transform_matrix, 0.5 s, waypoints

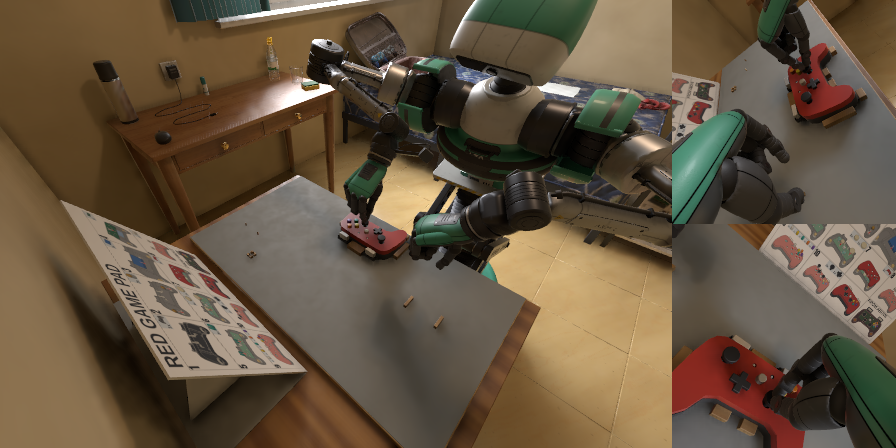R 450 -129 75, 1 0 -100, 100 -2 1, 0, tips 15 43 124, 17 53 126, 7 44 67, -10 42 60, -22 41 54. L 504 73 116, 0 0 -100, -15 99 0, 17, tips 15 -25 124, 16 -70 125, 6 -44 74, -10 -41 66, -21 -40 60. Base. Camera 913 213 564, -54 -52 -67, -68 73 -2
right matrix: 0.024 1.000 0.015 0.450 1.000 -0.024 0.001 -0.129 0.002 0.015 -1.000 0.075; gripper: 0.000; thumb: 0.015 0.043 0.124; index: 0.017 0.053 0.126; middle: 0.007 0.044 0.067; ring: -0.010 0.042 0.060; little: -0.022 0.041 0.054
left matrix: -0.988 -0.154 -0.001 0.504 -0.154 0.988 0.001 0.073 0.000 0.001 -1.000 0.116; gripper: 0.017; thumb: 0.015 -0.025 0.124; index: 0.016 -0.070 0.125; middle: 0.006 -0.044 0.074; ring: -0.010 -0.041 0.066; little: -0.021 -0.040 0.060
base: 0.000 0.000 0.000

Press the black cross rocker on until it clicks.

right matrix: 0.022 1.000 -0.001 0.449 1.000 -0.022 -0.003 -0.111 -0.003 -0.001 -1.000 0.083; thumb: 0.016 0.050 0.122; index: 0.017 0.047 0.124; ring: -0.010 0.042 0.059
left matrix: -0.987 -0.160 0.005 0.505 -0.160 0.987 -0.001 0.072 -0.004 -0.002 -1.000 0.117; gripper: 0.018; index: 0.015 -0.070 0.125
